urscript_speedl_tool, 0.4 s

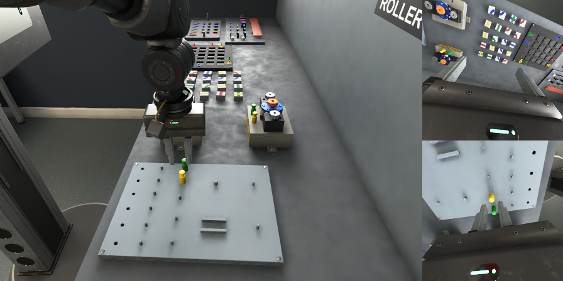R -71 380 427, 0 100 0, -100 0 -2, 24. L -14 116 874, 0 100 0, -3 0 100, 110. Base. Camera 449, -1 62 79, 100 2 0

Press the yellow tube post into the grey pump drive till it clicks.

speedl(in_tool([0.008, 0.000, 0.021, 0.00, 0.01, -0.16]), a=5) # right
rq_move(200) # right
speedl(in_tool([0.000, -0.001, 0.000, 0.00, 0.00, 0.00]), a=5) # left
rq_move(0) # left
set_base([0.000, 0.000, 0.000])
